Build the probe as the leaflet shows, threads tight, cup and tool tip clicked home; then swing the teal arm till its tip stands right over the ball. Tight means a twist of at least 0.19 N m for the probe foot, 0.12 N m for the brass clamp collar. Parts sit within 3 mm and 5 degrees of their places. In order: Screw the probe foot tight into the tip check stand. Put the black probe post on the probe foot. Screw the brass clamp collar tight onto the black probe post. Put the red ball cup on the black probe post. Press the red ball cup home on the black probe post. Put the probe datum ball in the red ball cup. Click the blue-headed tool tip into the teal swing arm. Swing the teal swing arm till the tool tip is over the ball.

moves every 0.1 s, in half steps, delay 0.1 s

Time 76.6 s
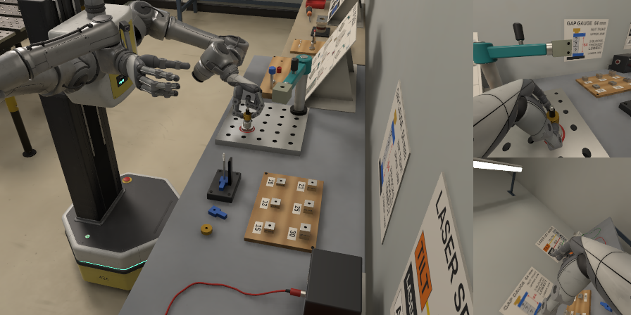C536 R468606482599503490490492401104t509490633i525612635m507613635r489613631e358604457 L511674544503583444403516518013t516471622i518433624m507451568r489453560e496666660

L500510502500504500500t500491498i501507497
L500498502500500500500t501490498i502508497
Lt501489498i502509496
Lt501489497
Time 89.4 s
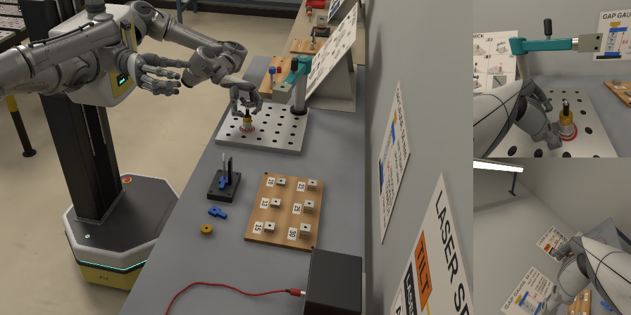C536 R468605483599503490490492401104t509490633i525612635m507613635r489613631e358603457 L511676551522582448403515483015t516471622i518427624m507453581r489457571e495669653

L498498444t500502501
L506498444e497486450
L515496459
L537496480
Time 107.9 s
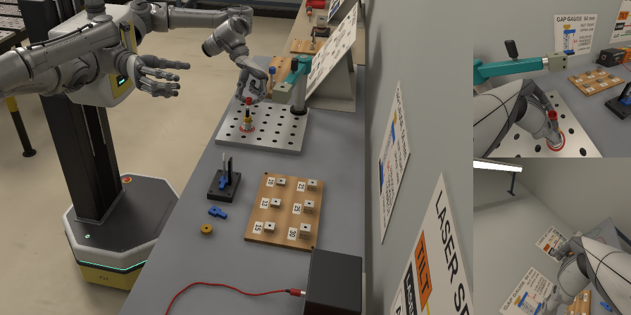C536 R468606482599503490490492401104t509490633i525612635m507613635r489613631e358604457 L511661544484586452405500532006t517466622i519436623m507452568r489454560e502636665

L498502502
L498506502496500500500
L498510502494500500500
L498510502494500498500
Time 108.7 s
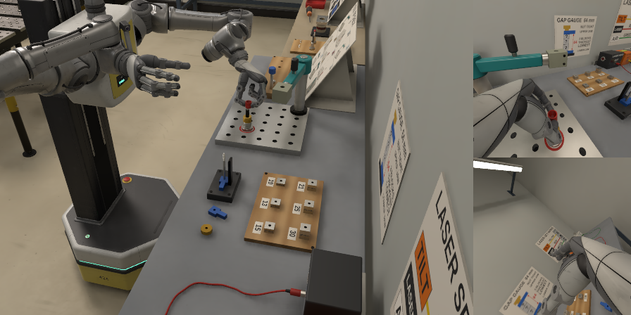C536 R468606482599503490490492401104t509490633i525612635m507613635r489613631e358604457 L511664544485585449405502532006t517466622i519436623m507452568r489454560e501641666

L500514502
L500498502
hold
hold
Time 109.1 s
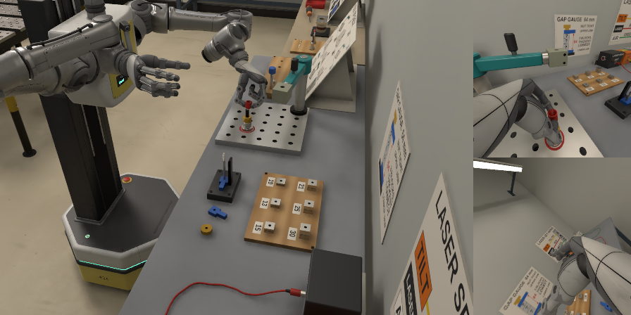C536 R468606482599503490490492401104t509490633i525612635m507613635r489613631e358604457 L511664544484585449405502532006t517466622i519436623m507452568r489454560e501641666

hold
L498496504
hold
L498500504
L498504504t502488496i501510496m500499499r500499500
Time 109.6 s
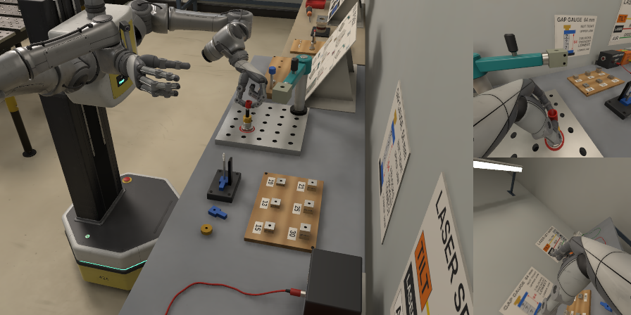C536 R468606482599503490490492401104t509490633i525612635m507613635r489613631e358604457 L511664544484585449405502532006t517466622i519436623m507452568r489454560e501641666

L498508504498500502500
L498508504
L498510504
hold
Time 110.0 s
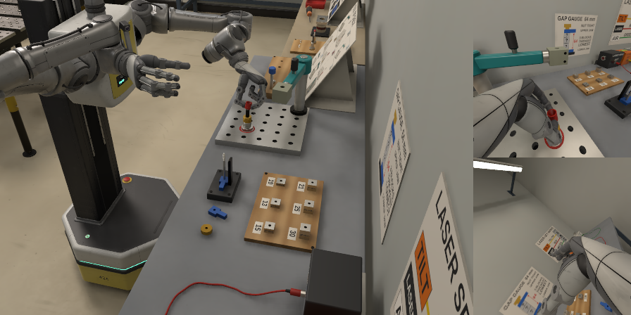C536 R468606482599503490490492401104t509490633i525612635m507613635r489613631e358604457 L510666544484584448405501532006t517466622i519436624m507451568r489454560e501643666

L500504502
hold
hold
hold
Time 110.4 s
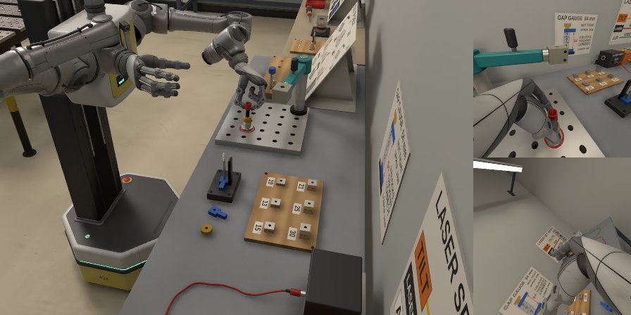C536 R468606482599503490490492401104t509490633i525612635m507613635r489613631e358604457 L510666544484584448405502532006t517466622i519436623m507451568r489454560e501643666

L500504502t503483494i503515493m500501501
L500506502t503478491i504520489
L500508502t503478491
L500512502t503478492m500500499
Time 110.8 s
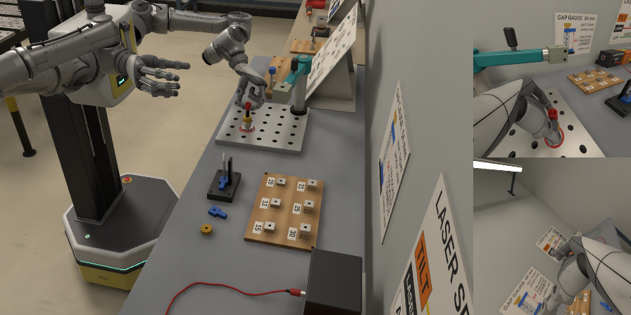C536 R468606482599503490490492401104t509490633i525612635m507613635r489613631e358604457 L510667544484584448405502532005t517465621i519436623m507452568r489454560e501644666

L500516504t503478493i503520490
Lt503479493
L500512502t503479493
L500500502
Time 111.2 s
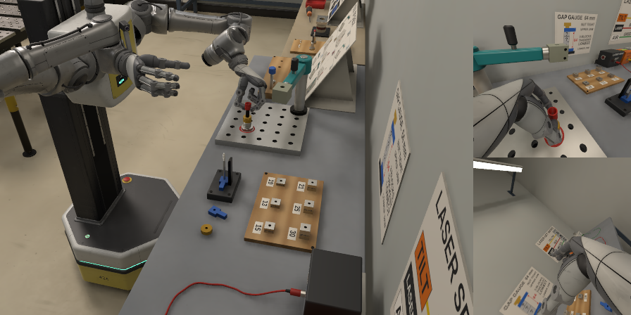C536 R468606482599503490490492401104t509490633i525612635m507613635r489613631e358604457 L510668544484584448405502532004t517465620i520436623m507452568r489454560e501645667

L500492502
L500492502
Lt503479492i503521488
hold
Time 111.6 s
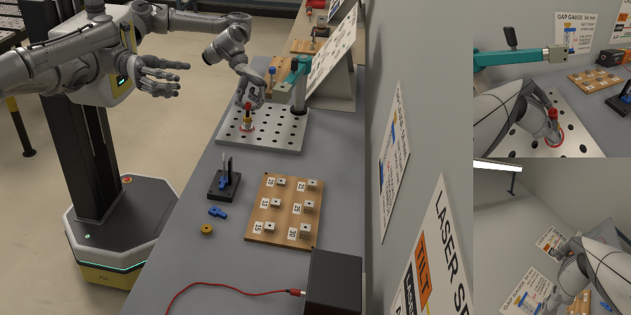C536 R468606482599503490490492401104t509490633i525612635m507613635r489613631e358604457 L510667544484584448405501532005t517465621i520436624m507452567r489454560e501644666

hold
hold
hold
L500500502
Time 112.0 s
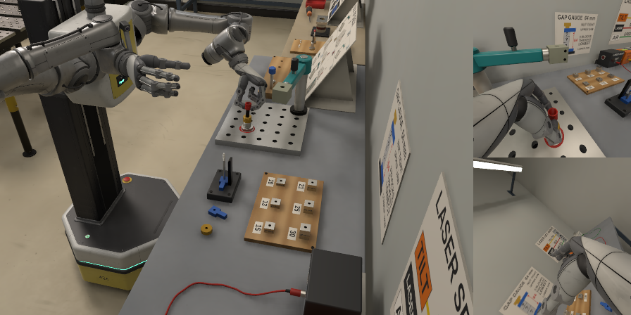C536 R468606482599503490490492401104t509490633i525612635m507613635r489613631e358604457 L510667544484584448405502532005t517465621i519436624m507452567r489454560e501644666

L500504502
L500508504
L500514504
L500522502
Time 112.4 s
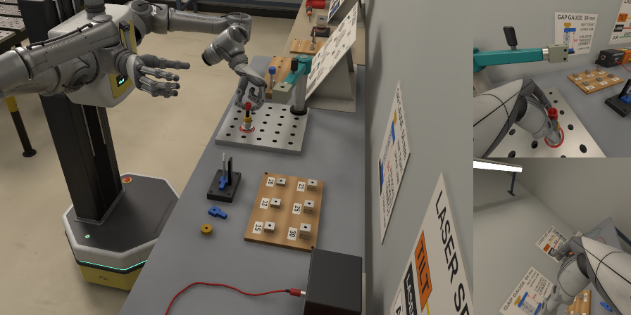C536 R468606482599503490490492401104t509490633i525612635m507613635r489613631e358604457 L510667544484584448405502532005t517465621i519436624m507452567r489454560e501644666

L500520502
L500514502t503479494
L500492500t501481493
L500480500t502481493e502482494
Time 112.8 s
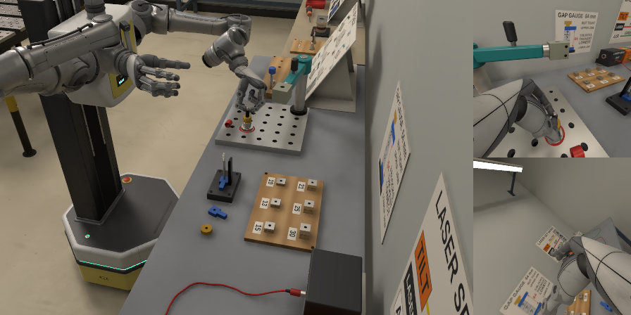C536 R468606482599503490490492401104t509490633i525612635m507613635r489613631e358604457 L510669545484584448405501532000t518463621i520441621m507452567r489454560e501646667

L498478500t502479491i504517490e502482496
Lt502478491e502486500
Lt502478490i503517490
Lt503478490i504518490
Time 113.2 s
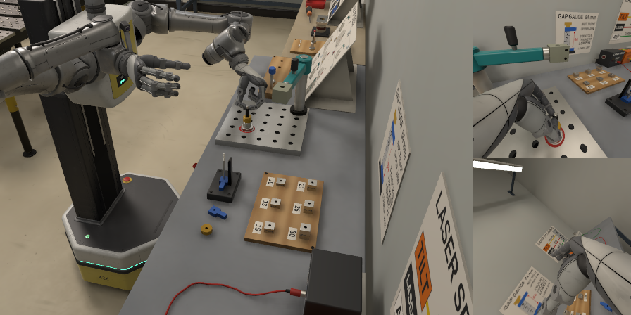C536 R468606482599503490490492401104t509490633i525612635m507613635r489613631e358604457 L511667545484584449405501532000t518462622i520442622m507452567r489454560e501643667

Lt503478490
Lt502478490
L498498502500500500500t503477489
Lt503477489
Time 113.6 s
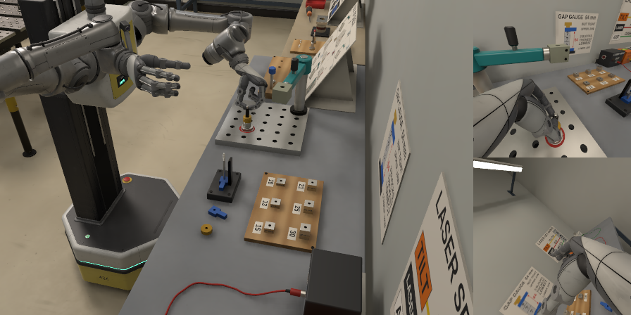C536 R468606482599503490490492401104t509490633i525612635m507613635r489613631e358604457 L511667545484584449405501532000t518463622i520442622m507452567r489454560e501643667

Lt503477489
Lt503478489
L498498502t503478489
Lt503478489
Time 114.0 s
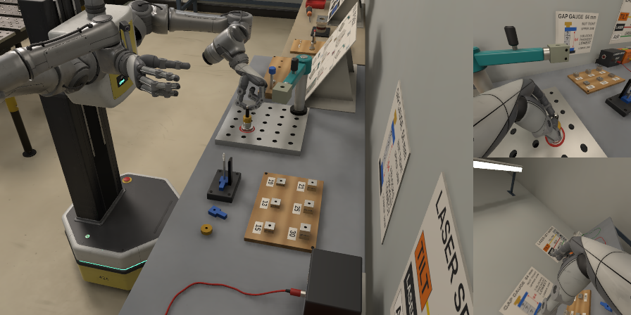C536 R468606482599503490490492401104t509490633i525612635m507613635r489613631e358604457 L511667545483584449405501532000t518462622i519442623m507452567r489454560e501643667

Lt503478489
Lt503478489
Lt502483492i503513492
Lt501494498i501505498
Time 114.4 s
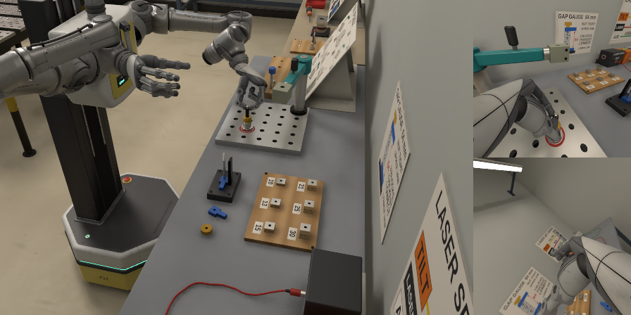C536 R468606482599503490490492401104t509490633i525612635m507613635r489613631e358604457 L511667545483584449405501532000t518462622i519442623m507452567r489454560e501643667

Lt500501500i500499500
hold
Lt500501500i500499500
Lt500501500i500499500
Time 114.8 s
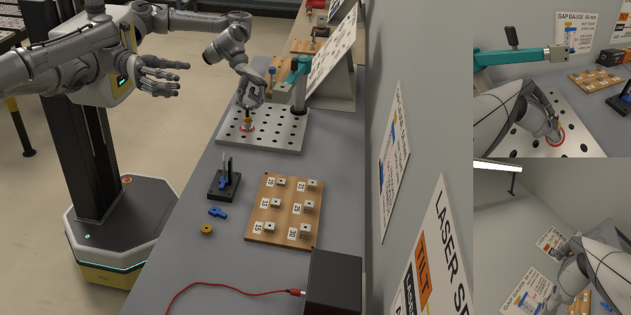C536 R468606482599503490490492401104t509490633i525612635m507613635r489613631e358604457 L511667545483584449405501532001t517463622i519441623m507452567r489454560e501643667

Lt499503500i499497500
Lt499508500i499490500m500501504r500501503
Lt498509500i498488500m500501506r500502506
Lt499506500m500500506r500503507
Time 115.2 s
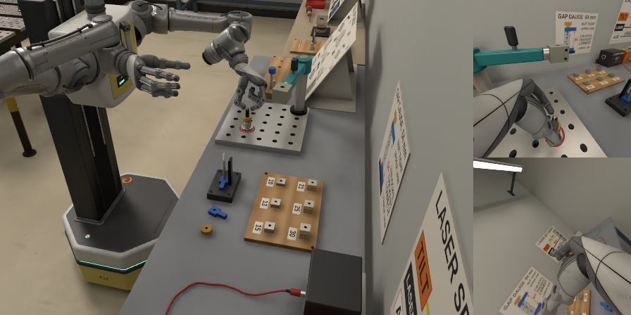C536 R468606482599503490490492401104t509490633i525612635m507613635r489613631e358604457 L510667545483584449405501532006t517467622i519436623m507452568r489454561e501643667

Lt500501500m500500507r500501506
Li500499501m500500506r500501504
Lm500500505r500500503
hold
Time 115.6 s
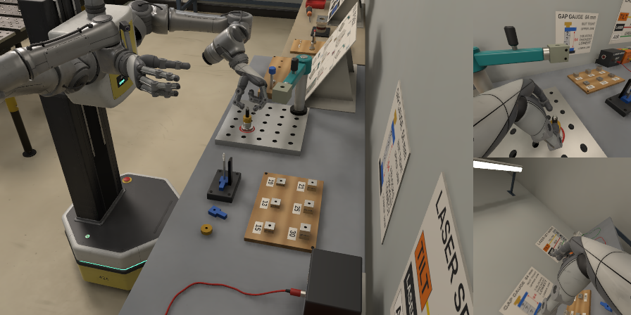C536 R468606482599503490490492401104t509490633i525612635m507613635r489613631e358604457 L510667545483584449405501532016t516472622i518427623m507453577r489456569e501643667

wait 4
L498498502
hold
hold
E492507
L498498502 E468527
E436554
E408577
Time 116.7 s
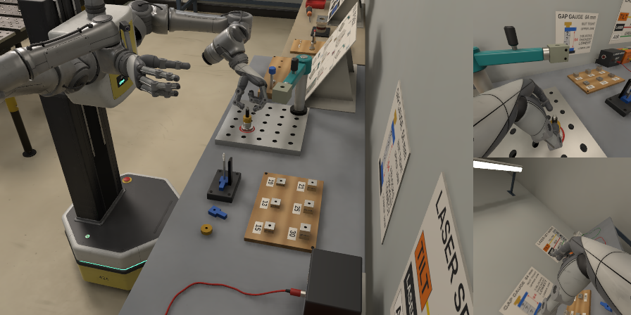C536 R468606482599503490490492401104t509490633i525612635m507613635r489613631e358604457 L510667545483584449405501532015t516472622i518427624m507453580r489456571e501643667

E396586
E406577
E436553
hold
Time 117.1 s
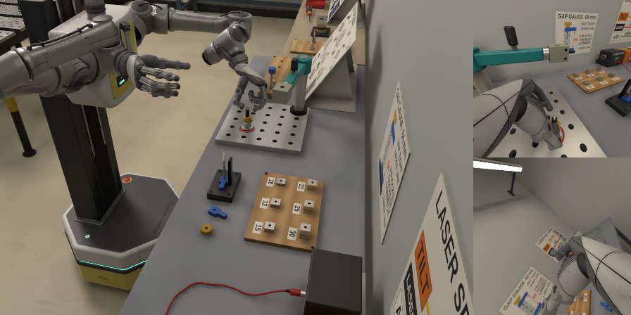C536 R468606482599503490490492401104t509490633i525612635m507613635r489613631e358604457 L510667545483584449405501532015t516472622i518427624m507453580r489456571e501643667

hold
hold
hold
hold
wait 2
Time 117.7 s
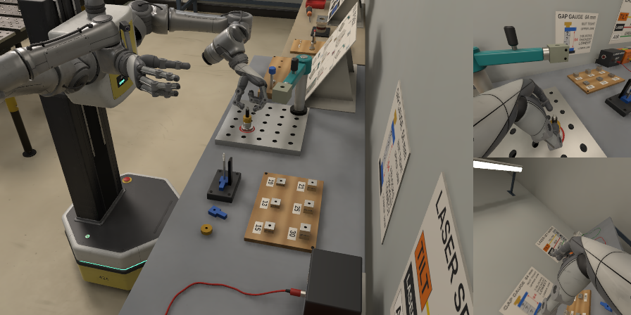C536 R468606482599503490490492401104t509490633i525612635m507613635r489613631e358604457 L510667545483584449405501532015t516472622i518427624m507453580r489456571e501643667

L498498501e503466501
Le505418509
Le500398504
Le496396505
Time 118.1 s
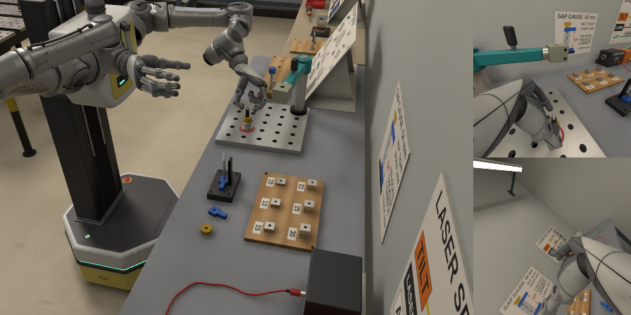C536 R468606482599503490490492401104t509490633i525612635m507613635r489613631e358605457 L510667544484584449405501532015t516472622i518427624m507453580r489456571e502635668

Le490396494
L500498504500500500500e485400490
Le481402481
Le477406478
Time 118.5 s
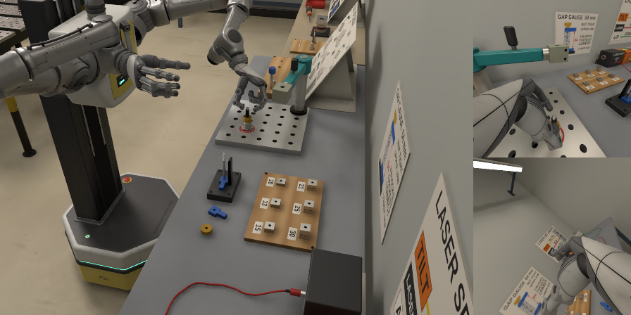C536 R468606482599503490490492401104t509490633i525612635m507613635r489613631e358604457 L510667544484584448405501532015t516472622i518427624m507453580r489456571e500613667

L499490507t499503500i499497500e476420481
L502476512t499506500i499494500e480442497
L503462523t499508500i499492499
L503454535
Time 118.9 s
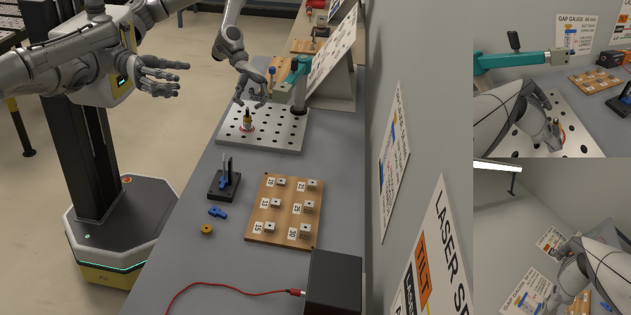C536 R468606482599503490490492401104t509490633i525612635m507613635r489613631e358604457 L511664546484584448405501532022t515476622i517423624m507453580r489456571e495597665

L493456556
L479460579498502501500
L468466597496504502500e468478597
L462472604496504502500
